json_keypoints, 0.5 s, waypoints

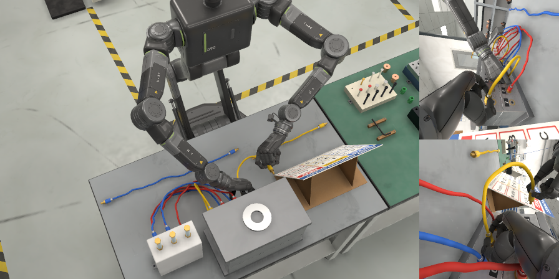R 624 -144 59, 65 6 -75, -8 100 0, 4, tips 20 33 106, 19 59 108, 6 45 62, -11 43 56, -22 42 51. L 571 -28 159, 71 -18 -68, 0 97 -26, 4, tips 18 -33 107, 18 -60 107, 6 -46 63, -10 -43 56, -22 -42 51. Base. Camera 1173 -534 1745, -45 19 -87, 41 91 -1
{"right": {"points": [545.4, -150.8, 149.5, 624.9, -155.6, 58.9, 622.9, -132.1, 59.0], "thumb": [20.2, 33.3, 106.2], "index": [18.6, 58.6, 107.5], "middle": [6.5, 45.2, 62.5], "ring": [-10.6, 43.0, 55.7], "little": [-21.9, 41.8, 51.0]}, "left": {"points": [485.7, -6.6, 240.8, 570.6, -16.5, 155.8, 570.8, -40.0, 162.1], "thumb": [17.6, -33.3, 106.5], "index": [18.2, -59.7, 107.2], "middle": [6.4, -45.5, 62.5], "ring": [-10.3, -42.9, 56.2], "little": [-21.8, -41.6, 51.1]}, "base": [0.0, 0.0, 0.000]}

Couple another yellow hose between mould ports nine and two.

{"right": {"points": [544.6, -152.1, 149.9, 624.3, -157.9, 59.6, 622.3, -133.0, 59.6], "thumb": [20.3, 31.8, 106.8], "index": [18.6, 60.1, 107.6], "middle": [6.5, 44.8, 62.7], "ring": [-10.8, 43.1, 55.3], "little": [-21.8, 41.8, 50.7]}, "left": {"points": [486.2, -6.6, 240.6, 571.2, -18.6, 156.1, 571.3, -37.9, 161.3], "thumb": [18.3, -39.7, 103.4], "index": [19.6, -52.6, 102.9], "middle": [6.5, -45.6, 62.6], "ring": [-10.6, -42.5, 55.6], "little": [-21.3, -40.9, 51.0]}, "base": [0.2, -0.2, 0.000]}
